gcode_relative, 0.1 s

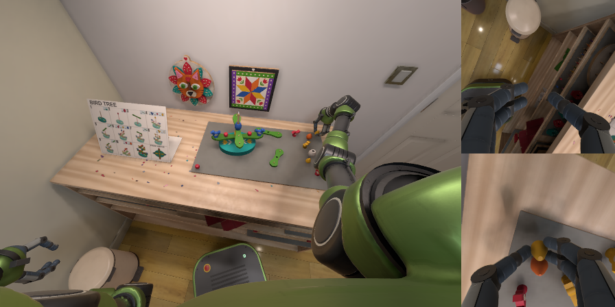R 608 -697 55, -5 0 -100, -100 0 5, 16, tips 0 -17 145, 12 16 146, -12 16 147. L 288 531 122, 26 0 -97, 97 -2 26, 28, tips 0 23 146, 12 -23 147, -12 -23 147. Base. Camera 105 -21 718, 58 -16 -80, -26 -97 0

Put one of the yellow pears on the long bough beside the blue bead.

T1 G91 G1 X5.3 Y26.2 Z8.2 A0.1 B0.3 C2.0 S1.0
T2 G91 G1 X0.0 Y0.0 Z0.0 A0.0 B0.0 C0.0 S28.6
